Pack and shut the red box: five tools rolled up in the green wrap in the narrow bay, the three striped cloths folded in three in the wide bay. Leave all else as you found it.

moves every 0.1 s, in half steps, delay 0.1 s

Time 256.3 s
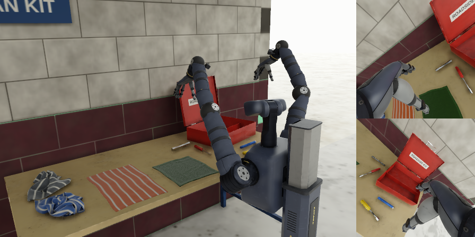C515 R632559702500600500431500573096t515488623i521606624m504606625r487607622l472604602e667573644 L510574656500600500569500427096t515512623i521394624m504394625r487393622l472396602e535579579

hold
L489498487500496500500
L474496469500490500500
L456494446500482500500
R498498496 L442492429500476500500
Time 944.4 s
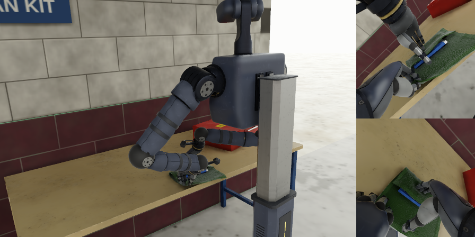C515 R513661596511598484446519582096t515488623i521606624m504606625r487607622l472604602e601617589 L507667573490597521540523411000t517455623i524444626m504446624r488450622l472449609e464596492

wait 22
Rm500500499
hold
hold
Rm500500501
Rm500500501
hold
R503494502t500511502i500490502m500490500r500492500l500494503
R508482507m500488500r500488500l500491505
R516476512t500516501i500485501m500488500r500488500
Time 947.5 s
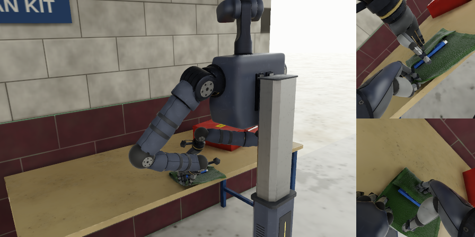C515 R513660596511598484446519582096t515490623i521603625m504604625r488604622l472603603e602617589 L507667573490597521540523411000t517455623i524444626m504446624r488450622l472449609e464596492

R528474516503496502500t500512500i500489500m500488500r500488500l500494503
R536480521508492507500t500511500i500490500m500488500r500488500l500491503
R544490524509490508500t500505500i500499500m500498500r500493500l500491502
R546498525511488509500t500515499i500493499m500497499r500495500l500492501
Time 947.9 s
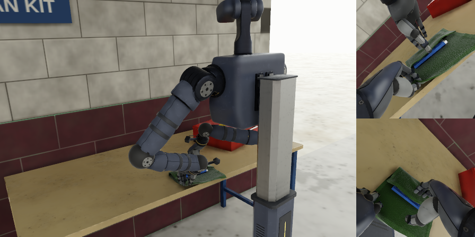C515 R518655600509599487444515581064t515508624i521586626m504586625r488587622l472592608e608617591 L507667573490597521540523411000t517455623i524444626m504446624r488450622l472449609e464596492

R547500526511488509500t499500500i500501500m500499500l500497500
R548500524511488509500t500510499i500494500m500494500
R546498525513488510500t500496500i500499500m500497500e570476530
R545502518511488509500t500499500i500499500m500499500r500498500l500499500
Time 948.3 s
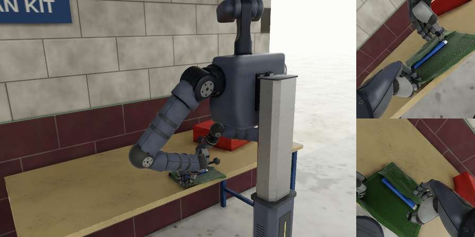C515 R528655606503600496436505577053t515515624i521583626m504583625r488583622l472584609e623614596 L507667573490597521540523411000t517455623i524444626m504446624r488450622l472449609e464596492

R544506508511490509500t500496500i500499500m500499500
R543512491508490510500i500499500r500499500l500499500
R538516476508492510500t500499500
R536520468508492510500
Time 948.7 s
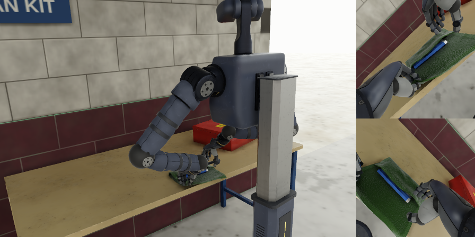C515 R538656608496600504430494571052t515514624i521581626m504581625r488581622l472583609e637608599 L507667573490597521540523411000t517455623i524444626m504446624r488450622l472449609e464595492

R538522464508494510500
R538524464509494508500
R537522466508492507500
R530526473510494511500t500497500i500502500m500502500r500503500l500502500e533484484
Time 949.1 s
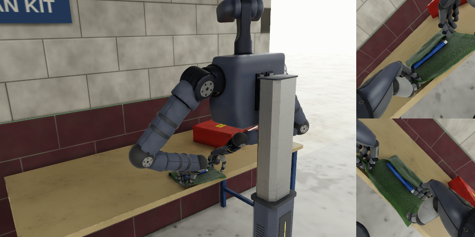C515 R545661600489599511427485566052t515513624i521581625m504581625r488581622l472583609e648604594 L507667573490597521540523411000t517455623i524444626m504446624r488450622l472449609e464595492

R520532482515498518500e524490479
R512534488516498521500i500502500m500502500l500502500e515496471
R507534492517498519500e505500473
R504528498514500515500
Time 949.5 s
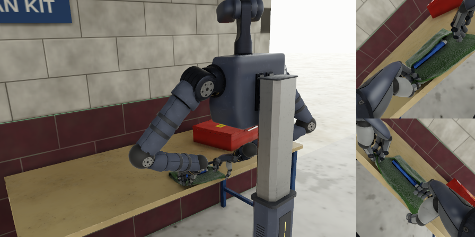C515 R550667596477595519427470562057t515511624i521582625m504583625r488584622l472585609e653602589 L507667573490597521540523411000t517455623i524444626m504446624r488450622l472449609e464596492

R501520498509500512500
R500512500508500510500t500503500i500499500m500499500r500498500l500498500
R501506503507500509500t501508500i500496500m500498500
R500502504505500508500t500502500i500499500m500499500r500496500l500496500
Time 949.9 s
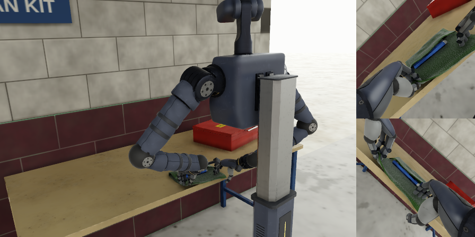C515 R550672596468591528431458558057t515511624i521583625m504583625r488583622l472585609e653602586 L507667573490597521540523411000t517455623i524444626m504446624r488450622l472449609e464596492

R499502506506500506500t500509500i500495500m500497500
R497502505508500507500t500501500i500497500m500497500r500497500l500497500
R497502505508500510500t500504500i500497500m500498500r500497500
R499500506508500510500t501511498i500493499m500496499r500496500l500497500
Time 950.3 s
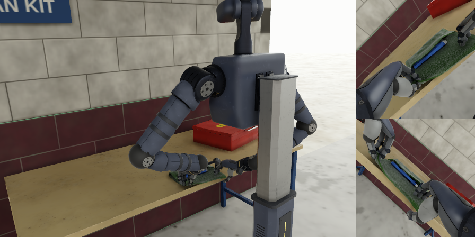C515 R549672597463587532433451556045t515519624i521578626m504580625r488579622l472581609e652603587 L507667573490597521540523411000t517455623i524444626m504446624r488450622l472449609e464596492

R500500504508500510500t500499500i500499500m500499500
R500502504508502510500t500505499i500496499m500497500r500497500l500496500
R498504503509500512500t499496501i500499501
R498502503509500512500t500500501i500497500m500496500r500497500l501497500
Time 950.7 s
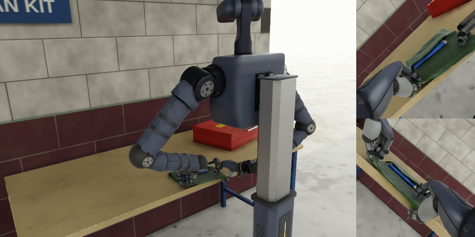C515 R549672599457582537437443553038t515522624i521574625m504577625r488575622l472577609e651604587 L507667573490597521540523411000t517455623i524444626m504446624r488450622l472449609e464596492

R500502504511500513500t500498500i500501500m500499500r500497500l501497500
R500500504506500506500t500508499i500496499m500498500r500495500l500495500
R498496503498500496500t500502500i500498500m500497500r500498500l500498500
R499494502491500488500t500501500i500497500m500496500r500498500l500499500
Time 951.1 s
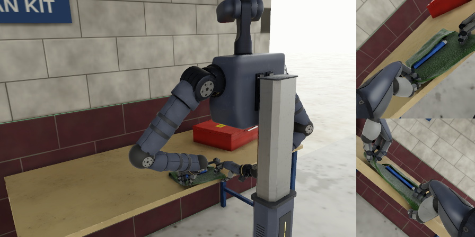C515 R548672600450576542442435549034t515523624i521572625m504574625r488571622l473573609e649605588 L507667573490597521540523411000t517455623i524444626m504446624r488450622l472449609e464596492

R497492501488500486500i500501500m500501500r500498500l500498500
R496490502486500485500t500507499i500497500m500499500r500497500l500497500
R496492502487500483500t500501500i500498500m500497500r500499500l500499500
R499492502487500483500t500500501i500497500r500499500l500499500
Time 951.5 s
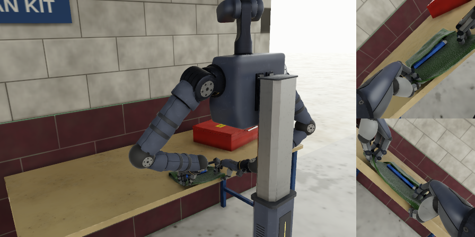C515 R548671600458584536436445554030t515526624i521570625m504572625r488568622l472570609e651603587 L507667573490597521540523411000t517455623i524444626m504446624r488450622l472449609e464596492

R498492503485500482500t500499500i500500501m500501500r500497500l500497500
R496492502483500481500t501507499i500497500m500499500
R495492504483500481500t500501500i500499500m500497500r499500500l501500500
R498492503486500485500t500501501i500497500r500499500l500499500
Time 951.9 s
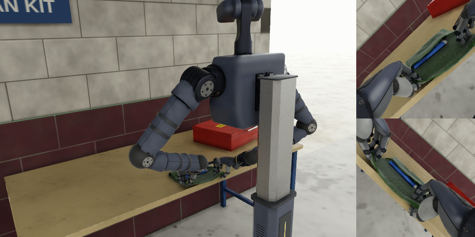C515 R548670600471592525430461560025t515529624i521567626m504570625r488565622l472567609e652603587 L507667573490597521540523411000t517455623i524444626m504446624r488450622l472449609e464596492

R498494503491500488500t499497501i500499500m500499500
R498496503492500490500t500507498i500495499m500499500r500496500l500496500
R497496505493500491500t500503500i500497500m500497500r500498500l500498500
R498496503494500494500m500496500
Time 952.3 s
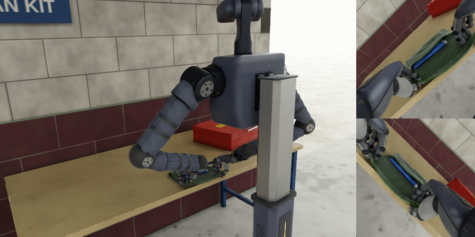C515 R548668600480596517427474562020t515530624i521564625m504567625r488564622l472566609e651603590 L507667573490597521540523411000t517455623i524444626m504446624r488450622l472449609e464596492

Rt500503500i500498500m500499500r500497500l500497500
Rt501514496i500492498m500497499r500495500l500495500
Rt500499500i500501500m500499500r500501500l500501500
hold
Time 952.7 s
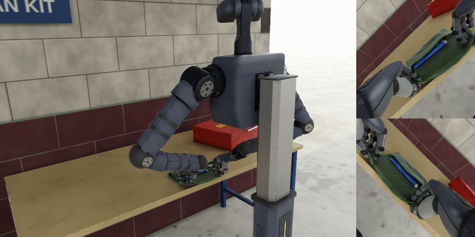C515 R547668601482597515426477563009t515537623i521559625m504563625r487560622l472562609e651603591 L507667573490597521540523411000t517455623i524444626m504446624r488450622l472449609e464596492

Rr500503500
hold
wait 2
Rt500502500i500499500r500495500l500495500
Rt501509498i500495499m500498500
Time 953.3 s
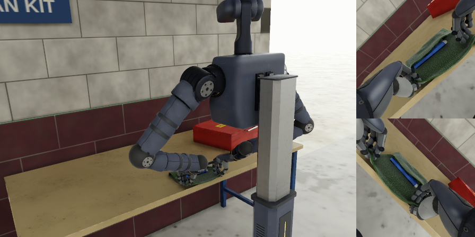C515 R547668601482597515426477563016t515532624i521562625m504563625r487563622l472565609e651603591 L507667573490597521540523411000t517455623i524444626m504446624r488450622l472449609e464596492

Rt500502500i500499500m499500500
Rt501509497i500496498m500498499r500498500l501498500
Rt499497501i500500501m500498500r500502500l500502500
Rt500502500i500499500m500499500r500499500l500499500
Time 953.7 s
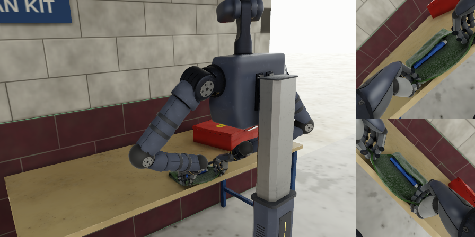C515 R547668601482597515426477563008t516538623i521559624m504562625r487558622l472560609e651603591 L507667573490597521540523411000t517455623i524444626m504446624r488450622l472449609e464596492

Rt500507498i500496499m500498500r500498500l500498500
Rt500497501i500501500m500499501r500501500l500501500
Rt499496502m500501501r500498500l500498500
Rt500504499i500498500m500499500
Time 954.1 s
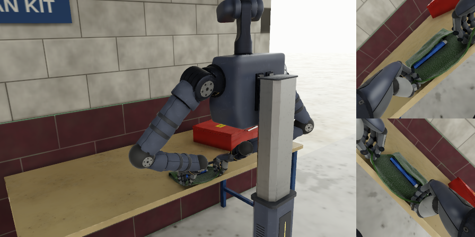C515 R547668601482597515426477563003t516540623i521557624m504559625r487557622l472559609e651603591 L507667573490597521540523411000t517455623i524444626m504446624r488450622l472449609e464596492

Rt502515494i500492497m500496498r500497500l500497500
Rt502517493i499490497m500495498r500498500l500498500
Rt499494502i500502501m500496501r500494500l500494500
Ri500503501
